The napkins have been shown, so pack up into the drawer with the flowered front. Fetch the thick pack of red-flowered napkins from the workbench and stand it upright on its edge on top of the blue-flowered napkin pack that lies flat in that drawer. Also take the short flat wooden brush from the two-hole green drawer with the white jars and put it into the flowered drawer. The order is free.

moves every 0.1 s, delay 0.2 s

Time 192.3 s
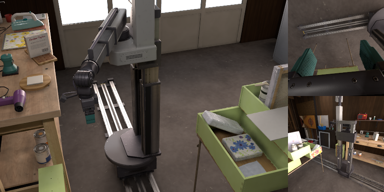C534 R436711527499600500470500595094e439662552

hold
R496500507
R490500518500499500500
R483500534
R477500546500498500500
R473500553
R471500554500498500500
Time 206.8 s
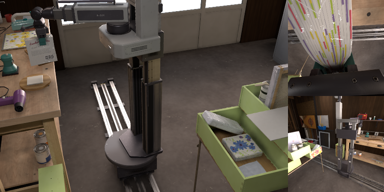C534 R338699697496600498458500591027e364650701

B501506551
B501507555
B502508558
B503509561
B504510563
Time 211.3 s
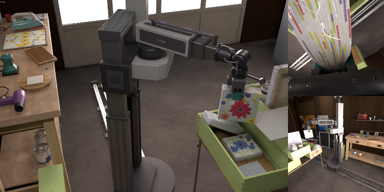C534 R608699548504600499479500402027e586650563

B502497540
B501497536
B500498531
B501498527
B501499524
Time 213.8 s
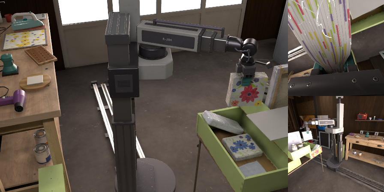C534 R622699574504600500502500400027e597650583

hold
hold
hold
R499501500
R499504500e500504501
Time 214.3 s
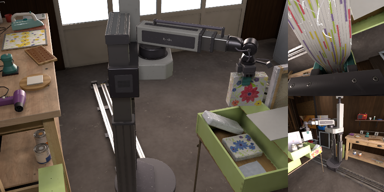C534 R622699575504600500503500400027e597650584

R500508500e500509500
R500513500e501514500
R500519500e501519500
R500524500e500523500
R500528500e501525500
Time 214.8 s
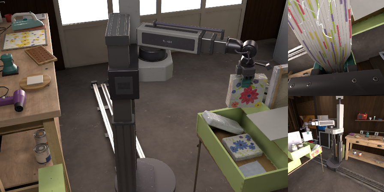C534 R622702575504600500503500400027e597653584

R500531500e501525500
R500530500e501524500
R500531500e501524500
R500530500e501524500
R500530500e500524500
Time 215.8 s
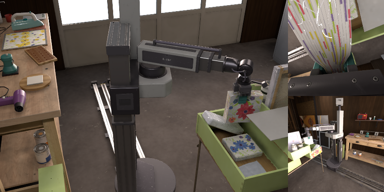C534 R622727575504600500503500400027e597677584

R500530500e500524500
R500530500e500524500
R500531500e500524500
R500530500e500524500
R500530500e500524500
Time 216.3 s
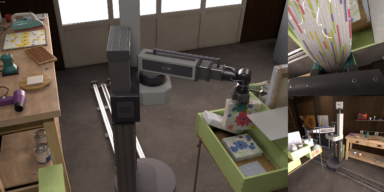C534 R622740575504600500503500400027e597690584

R500530500e500524500
R500530500e500524500
R500530500e500524500
R500530500e500524500
R500528500e500524500
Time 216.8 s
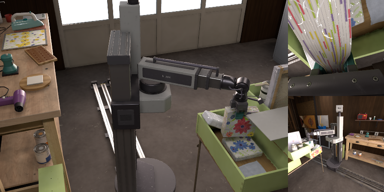C534 R622752575504600500503500400027e597702584

R500525500e500524500
R500519500e500520500
R500511500e500512500
R499504500e500504500
hold
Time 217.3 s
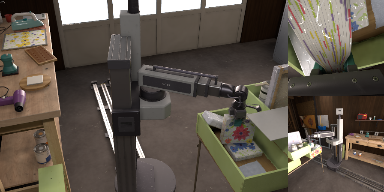C534 R622763575504600500503500400027e597714584

hold
hold
R502500500500503500500
R504500500500507500500
R506500500500512500500
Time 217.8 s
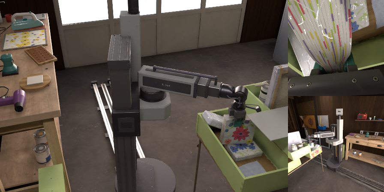C534 R622764575504600500503500400027e597715584

R507500499500515500500
R509500499500517500500
R510500499500518500500
R510500499500518500500
R509500499500518500500
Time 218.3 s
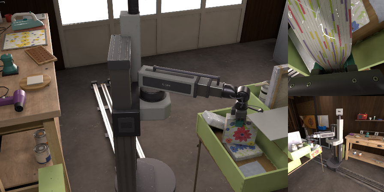C534 R626764575504600499480500402027e600715584

R509500500500518500500
R509500500500518500500
R509500500500518500500
R508500499500517500500
R507500499500514500500
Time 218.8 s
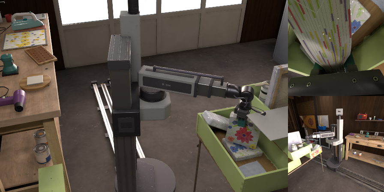C534 R631764575503600498448500415027e606715584

R506500499500512500500
R505500499500509500500
R503500500500506500500
R502500500499503500500
hold
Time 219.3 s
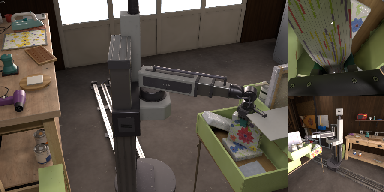C534 R634764574502600498433500426027e609715583

hold
hold
hold
hold
hold
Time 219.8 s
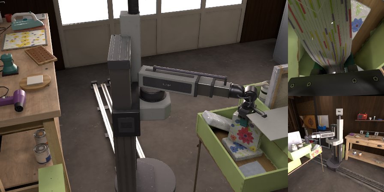C534 R634764574502600497432499427027e609715584

hold
R500501500
R500506500500501500500e499506499
R500510500e499511499
R500511500e499511500
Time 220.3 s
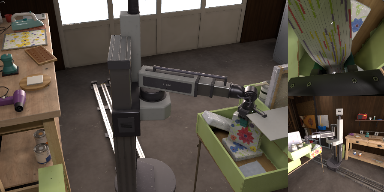C534 R634765574502600497431499427027e609716584

hold
hold
hold
R501500502500500499500
R503500505
R504500506500499499500
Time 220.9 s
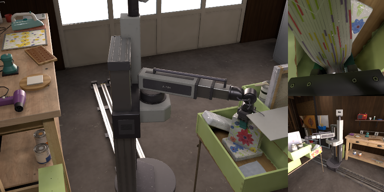C534 R634767574502600497431499428027e609719584

R504500506
R504500506
R504501505500500499540
R503501503500500499540
R501500501500500499540
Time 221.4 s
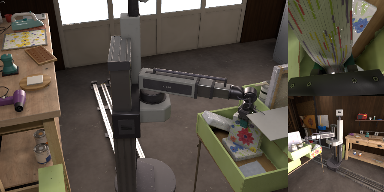C534 R636767577503600497432500427027e610719586

R500499501500500500540
R500500500500500500540
R500500500
hold
hold
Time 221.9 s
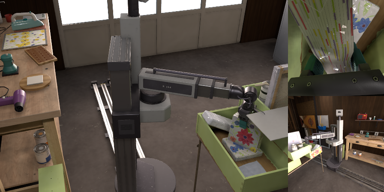C534 R636767578504600497432500427058e610719587

hold
hold
hold
hold
hold
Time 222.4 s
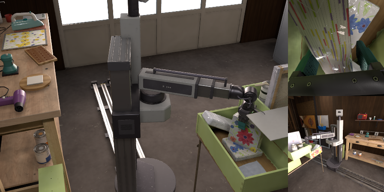C534 R636767578504600497432501427080e610719587

hold
hold
R500496500e500496500
R500490500e500490500
R500482500e500482500
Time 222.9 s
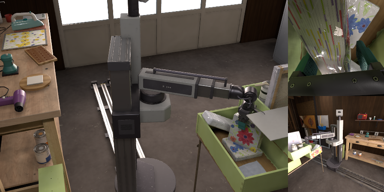C534 R636767578504600497432501427080e610719586

R500476500e500478500
R500471500e499475500
R500469500e499475500
R500469500e499476500
R500469500e499476500
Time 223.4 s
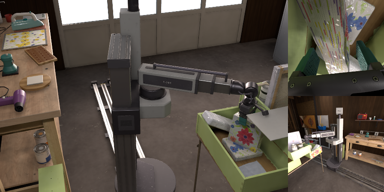C534 R636759578504600497432501427080e610710587

R500469500e500476500
R500468500e500476500
R500470500e500476500
R500470500e500476500
R500469500e500476500
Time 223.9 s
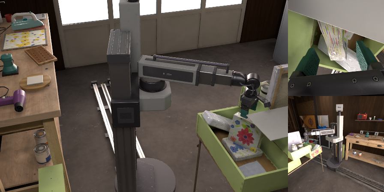C534 R636745578504600497432501427080e610695587

R500469500e500476500
R500470500e500476500
R500471500e500476500
R500475500e500476500
R500483500e500483500
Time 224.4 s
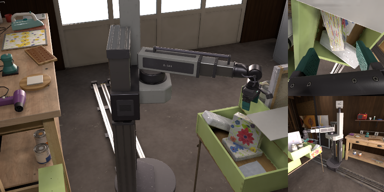C534 R636734578504600497432501427080e610685587

R500492500
hold
hold
R500500504500496500462
R499500509500491500500
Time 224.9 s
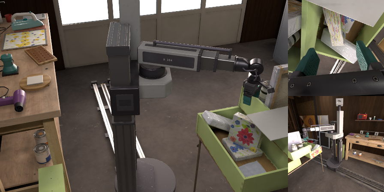C534 R636727578504600497432501427080e610678587

R499500515500485501500
R499500518501481501500
R499500520501479501500
R499500520501479501500
R499500521500479501500
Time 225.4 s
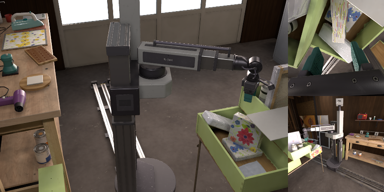C534 R636727584504600498449500414055e610678590

R499500520500479501500
R499500520500479501500
R499500520501479501500
R500500521501479501500
R501500520500480501500
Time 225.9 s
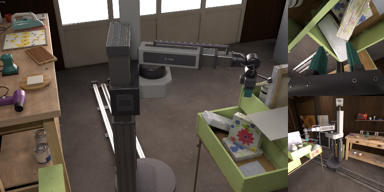C534 R635727595502600500487500401042e610678599

R504500521500480501500
R509500522500480501500
R521500522500483501500
R532500520500488501500
R537500516
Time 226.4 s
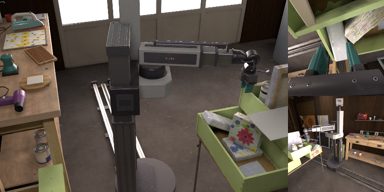C534 R638727604501600500518500402042e612678606

R534500511500498500500
R527500507
R520500505
R511500503
hold
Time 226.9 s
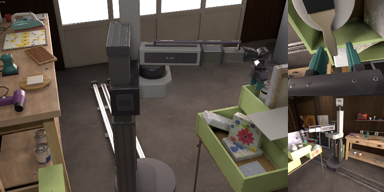C534 R653727611500600499526500403042e628678612

hold
hold
R502500501501501500500
R504500503501501500467
hold
hold
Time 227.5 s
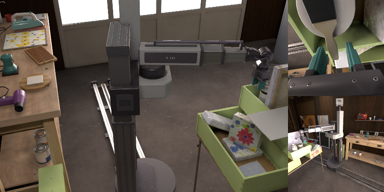C534 R656727611500600500525500403042e631678612

hold
hold
hold
hold
hold
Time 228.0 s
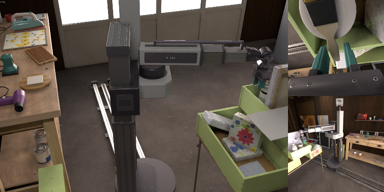C534 R656727612500600500525500403028e631678613

hold
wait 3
R500498500
R500493500e499493500
R500487500e499487500
R500486500e499486500
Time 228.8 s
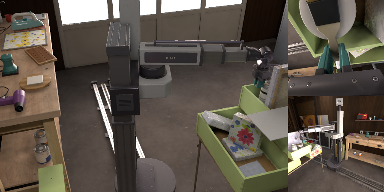C534 R656727612500600500525500403015e631678613

hold
hold
hold
hold
hold
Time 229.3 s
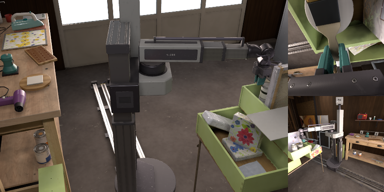C534 R656723612500600500525500403015e631674613

R488500495500502499500
R475500489500503499500
R459500482500505500500
R451500478500506500500
R446500475499508500500
R447500472499510501500
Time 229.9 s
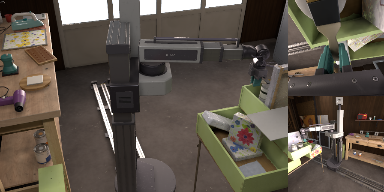C534 R648723608501600501521500402015e623674609

R453500467499513501500
R461500464500517501500
R471500462500520500500
R481500463500521500500
R489500463499521501500
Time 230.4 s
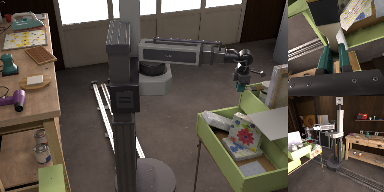C534 R624723593501600500502500400015e599674598

R493500464499521501500
R496500465499520500500
R498500466500521500500
R500500466500521500500
R500500466500521500500
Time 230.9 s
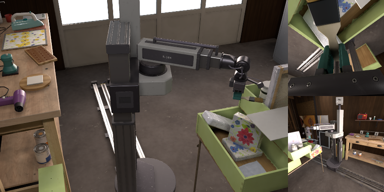C534 R617723574501600500464500407015e594674582

R500500466499520500500
R500500467499520500500
R501500467500521500500
R500500468500520500500
R500500467500520500500
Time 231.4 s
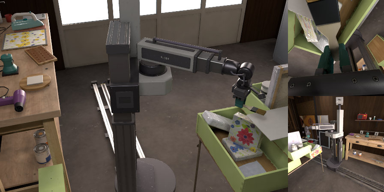C534 R617723559501600500436500423015e595674571

R500500467500520500500
R500500467500521500500
R500500468499520501500
R500500471499518501500
R500500475500515500500
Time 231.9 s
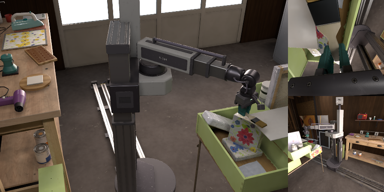C534 R617723543501600501413501450015e596674557

R500500481500512500500
R500500486500509500500
R500500493
hold
hold
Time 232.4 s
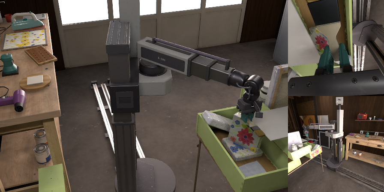C534 R617723531500600500403500474015e597674546

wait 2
R500501500
R500503500
R500507500e499507500
R500512500e499512500
R500516500e499517500
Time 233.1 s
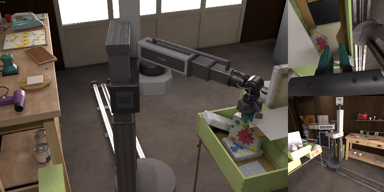C534 R617723531500600500403500474015e597674546

R500521500e499520500
R500524500e500523500
R500528500e500525500
R500530500e500524501
R500531500e500524500
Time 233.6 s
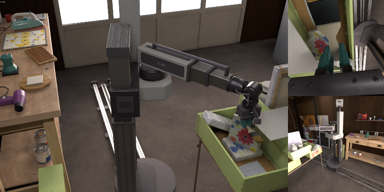C534 R617731531500600500403500474015e597683546

R500530500e500524500
R500531500e499524500
R500530500e499524500
R500532500e500524500
R500531500e500524500
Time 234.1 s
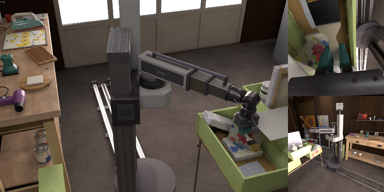C534 R617744531500600500403500474015e597695546

R500531500e500524500
R500531500e500524500
R500532500e500524500
R500532500e500524500
R500530500e499524500
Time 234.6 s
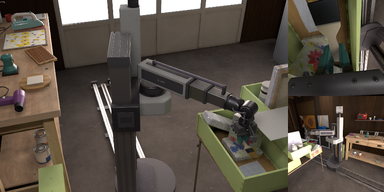C534 R617756531500600500403500474015e597708546

R500530500e499524500
R500530500e499524500
R500530500e500524500
R500532500e500524500
R500531500e500524500
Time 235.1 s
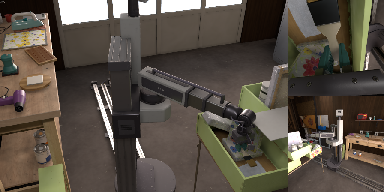C534 R617770531500600500403500474015e597723546

R500531500e500524500
R500531500e500524500
R500531500e500524500
R500531500e500524500
R500531500e500524500
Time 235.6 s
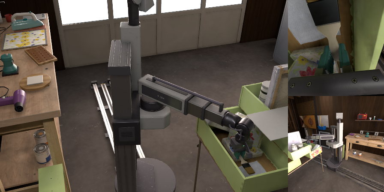C534 R617781531500600500403500474015e597733546

R500531500e500524500
R500530500e500524500
R500530500e500524500
R500528500e500524500
R500525500e500524500
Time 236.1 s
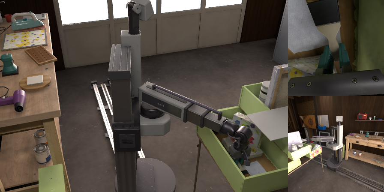C534 R617794531500600500403500474015e597745546

R500519500e500519500
R500513500e500513500
R500506500e500506500
hold
hold
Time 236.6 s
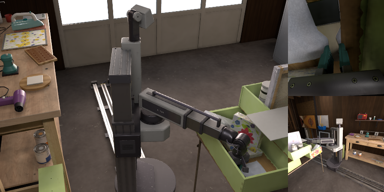C534 R617804531500600500403500474015e597756546

R500500500500500500529
hold
hold
hold
hold
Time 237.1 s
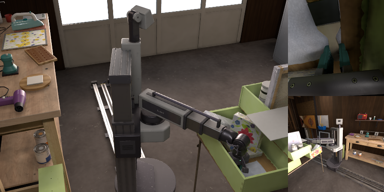C534 R617805531500600500403500474020e597756546

hold
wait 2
R500500500
R500496500e499496500
R500490500e499490500
R500482499e499482500
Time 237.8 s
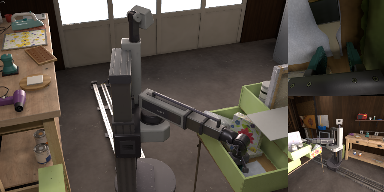C534 R617805531500600500403500474044e597756546

R500476499e500478500
R500470500e499475501
R500469500e499475501
R500469500e499476501
R500468500e499476501
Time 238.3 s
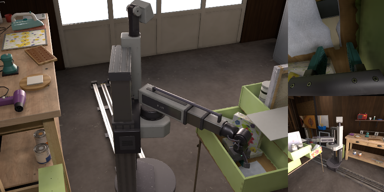C534 R617795531500600500403500474044e597748546

R500469500e499476501
R500469500e499476501
R500470500e499476501
R500468500e499476501
R500469500e499476501
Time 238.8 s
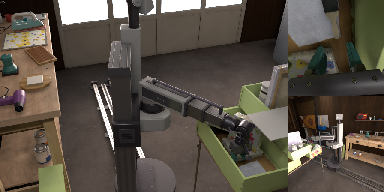C534 R617783531500600500403500474044e597735546

R500469500e499476501
R500469500e499476501
R500472500e499476501
R500478500e499478501
R500486500e499486501
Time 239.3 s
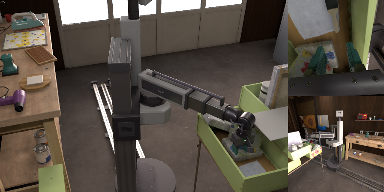C534 R617770531500600500403500474044e597723546

hold
hold
hold
hold
hold
